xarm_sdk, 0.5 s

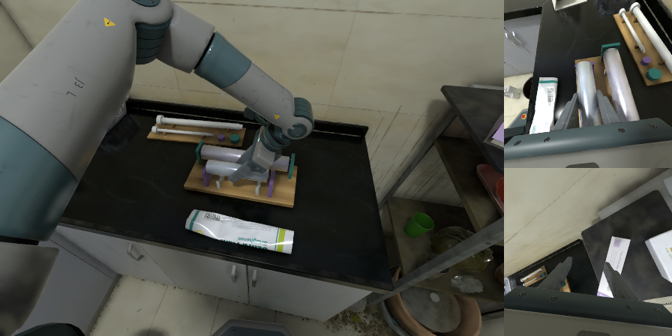R 648 -527 1193, 38 23 -89, -55 -72 -42, 78. L 562 97 852, 5 57 -82, 100 -10 0, 42. Base. Head 6 49. Camera 134 5 1364, 66 7 -75, 10 -100 0
right.set_servo_cartesian([648.3, -526.9, 1193.5, -154.8, -8.7, -41.1])
right.set_gripper_position(516)
left.set_servo_cartesian([561.5, 97.3, 852.2, -179.7, -35.0, 84.1])
left.set_gripper_position(276)
base.move(0.0, 0.0, 0.0)
head.move(5.7, 48.5)

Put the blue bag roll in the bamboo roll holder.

right.set_servo_cartesian([647.8, -527.2, 1193.5, -154.8, -8.7, -41.1])
left.set_servo_cartesian([561.3, 96.7, 818.8, -179.7, -35.2, 83.7])
left.set_gripper_position(389)
base.move(0.2, 0.0, 0.0)
